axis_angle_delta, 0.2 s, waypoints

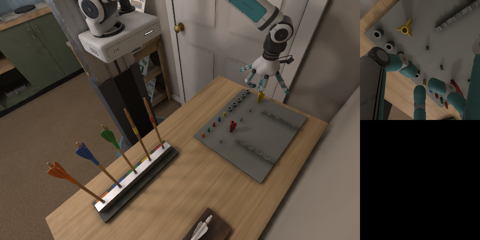R 658 303 154, -8 -4 -100, -1 -100 4, 24, tips 0 -20 133, 111 -36 131, 11 16 133, -12 16 133, -113 -37 129. Base. Camera 889 -358 718, -50 41 -76, 72 68 -11

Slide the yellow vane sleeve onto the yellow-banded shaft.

position: 0.6 5.5 -3.9; rotation: 0.32 -0.94 -0.07 3.8; gripper: 2.3; thumb: 0.0 0.1 0.0; index: 0.1 0.0 -0.1; middle: -0.1 -0.1 0.0; ring: 0.1 -0.1 0.0; little: 0.1 0.0 0.0
base: 0.0 -0.1 0.0
